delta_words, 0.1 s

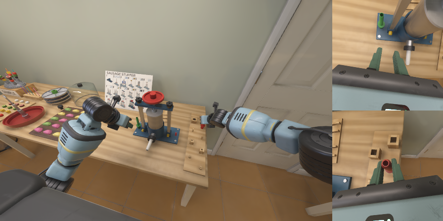R 253 520 517, -3 74 67, 100 0 3, 21. L -198 426 391, 18 88 44, 93 -1 -36, 29. Base. Head 14 40. Camera 1365, 0 64 77, 100 0 0

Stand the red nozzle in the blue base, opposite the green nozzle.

R right 0 close 20 B500500500
